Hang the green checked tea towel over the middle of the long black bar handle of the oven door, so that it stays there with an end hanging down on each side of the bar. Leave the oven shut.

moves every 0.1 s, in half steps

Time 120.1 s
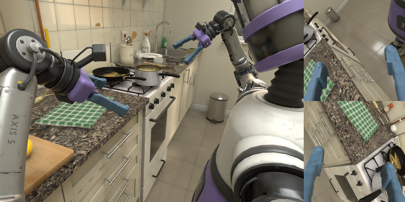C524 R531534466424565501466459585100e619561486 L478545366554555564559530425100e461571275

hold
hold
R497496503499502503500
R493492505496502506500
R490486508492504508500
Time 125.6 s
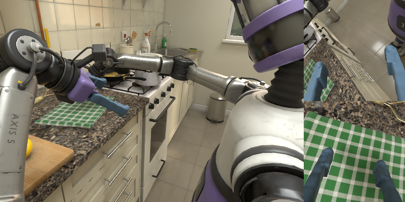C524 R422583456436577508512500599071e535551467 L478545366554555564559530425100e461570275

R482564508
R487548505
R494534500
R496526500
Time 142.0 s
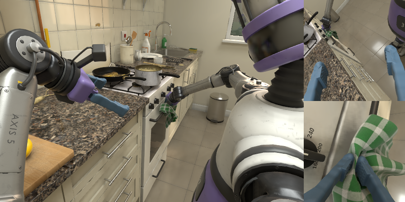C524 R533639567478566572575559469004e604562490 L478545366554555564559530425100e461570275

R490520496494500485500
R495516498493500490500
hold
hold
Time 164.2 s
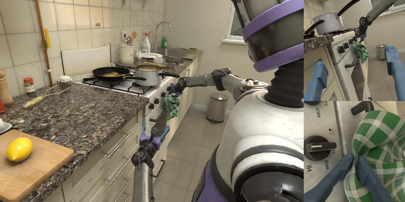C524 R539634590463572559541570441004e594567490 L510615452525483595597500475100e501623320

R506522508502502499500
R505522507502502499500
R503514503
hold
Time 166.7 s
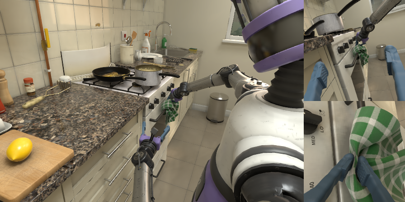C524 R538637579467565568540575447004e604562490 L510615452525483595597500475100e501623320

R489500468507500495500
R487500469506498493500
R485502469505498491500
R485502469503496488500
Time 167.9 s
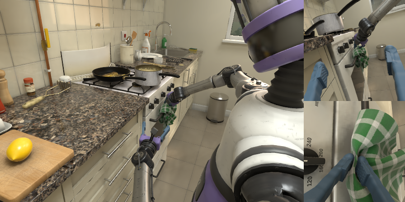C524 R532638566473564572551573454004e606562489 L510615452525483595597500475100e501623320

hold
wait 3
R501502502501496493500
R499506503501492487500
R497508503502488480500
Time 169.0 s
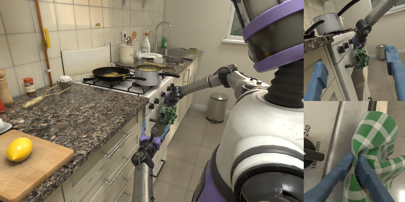C524 R532640567480569570574557465004e601563490 L510615452525483595597500475100e501623320

R499506503502492484510
R499504503501496491500
R497502503499498498517
R495500504500500500500
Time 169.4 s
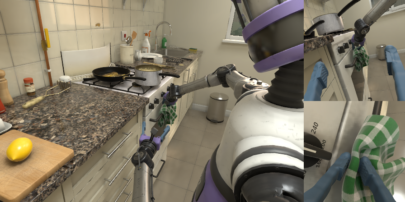C524 R531640568481569570578554468015e599562490 L510615452525483595597500475100e501623320

R499504503
hold
hold
hold
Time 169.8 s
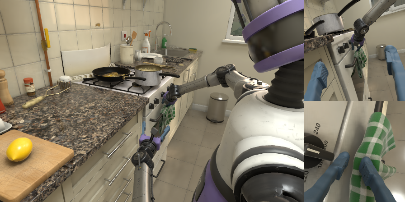C524 R530639568481569570578553468020e599562490 L510615452525483595597500475100e501623320

hold
hold
hold
hold
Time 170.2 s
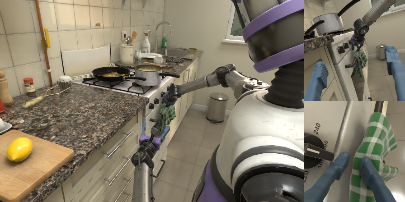C524 R530639568482569570578553468020e599562490 L510615452525483595597500475100e501623320

hold
hold
hold
hold
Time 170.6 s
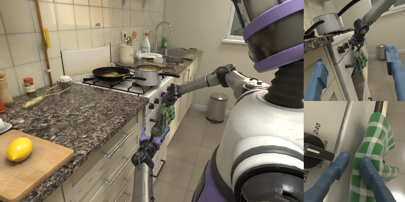C524 R530639568482569570578553468020e599562490 L510615452525483595597500475100e501623320

hold
hold
hold
hold
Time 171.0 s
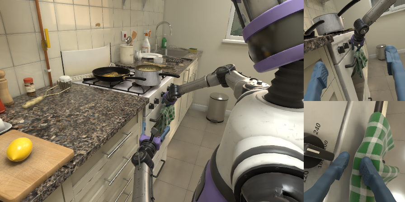C524 R530639568482569570578553468020e599562490 L510615452525483595597500475100e501623320

hold
hold
hold
hold
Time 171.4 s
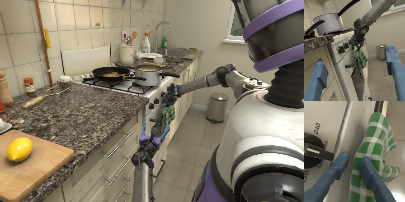C524 R530639568481569570578553468020e599562490 L510615452525483595597500475100e501623320

hold
hold
hold
hold
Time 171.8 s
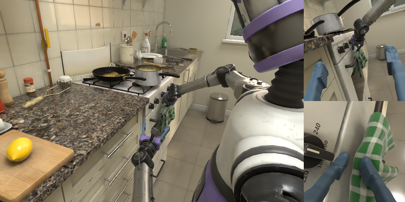C524 R530639568481569570578553468020e599562490 L510615452525483595597500475100e501623320

hold
hold
hold
hold
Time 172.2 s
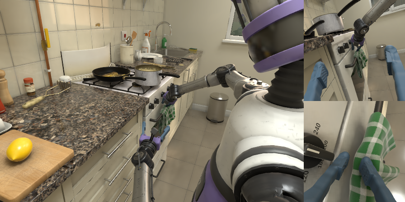C524 R530639568481569570578553468020e599562490 L510615452525483595597500475100e501623320

hold
hold
hold
R507496491502500506500
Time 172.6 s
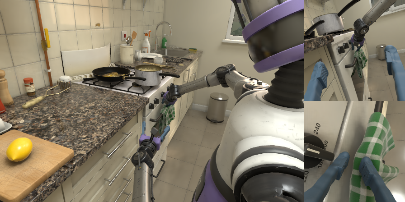C524 R530639568481569570578553468020e599562490 L510615452525483595597500475100e501623320

R512482482505500513500
R514472477505500517500
R518470475505500517513
R536470476505500511500
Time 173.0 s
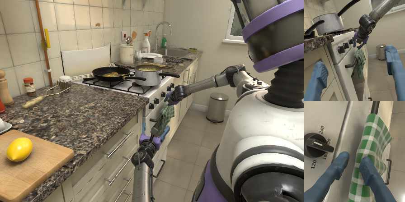C524 R535633562474563573572563471021e610561489 L510615452525483595597500475100e501623320

R556470479502500506532
R577468476502500504500
R589464474502500504535
R595464473502500504500e603506446
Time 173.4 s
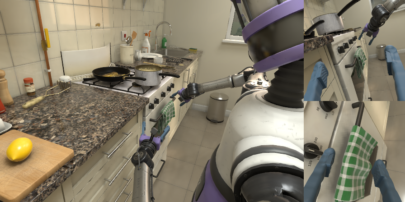C524 R549627558472562574570566471067e629560482 L510615452525483595597500474100e501623320

R591464475502500504513e594510441 Le496496500
R576472479e573508447
R554480484
R529490492
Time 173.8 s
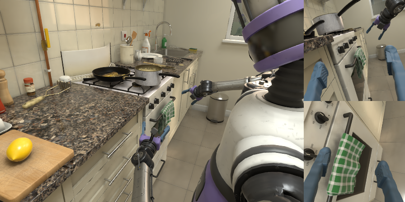C524 R567620553471561574569567472080e646562471 L510615452525483595597500475100e500622320

hold
hold
hold
hold
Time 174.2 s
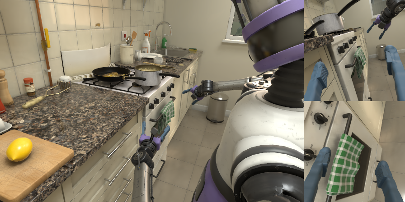C524 R567620553471561574569567472080e647562470 L510615452525483595597500475100e500622320

R500500500
L500500500
hold
hold
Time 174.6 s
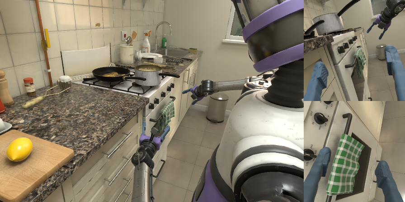C524 R567620553471561574569567472080e647562470 L510615452525483595597500475100e500622320

hold
hold
hold
hold
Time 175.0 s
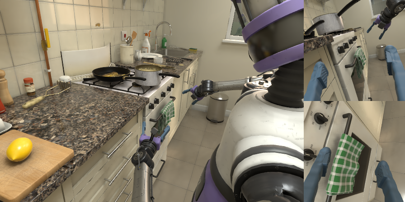C524 R567620553471561574569567472080e647562470 L510615452525483595597500475100e500622320

done
